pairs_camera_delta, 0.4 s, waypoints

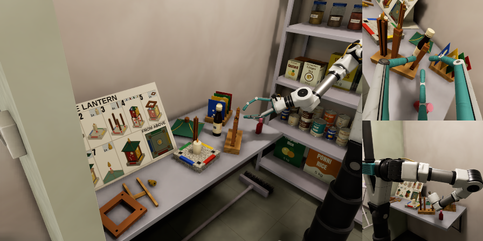R 346 -33 1372, -85 28 45, 28 -47 83, 41, tips 0 -27 199, 23 14 199, -23 14 200. Base. Camera 808, 1 -86 -50

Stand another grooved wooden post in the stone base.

position x=-41 y=+26 z=+21 rotation rx=+0.7 ry=+0.0 rz=-0.2 grip=+1 index index_x=+0 index_y=+0 index_z=+0 middle middle_x=+0 middle_y=+0 middle_z=+0 | base forward=+0 left=+0 turn_left=+0.0
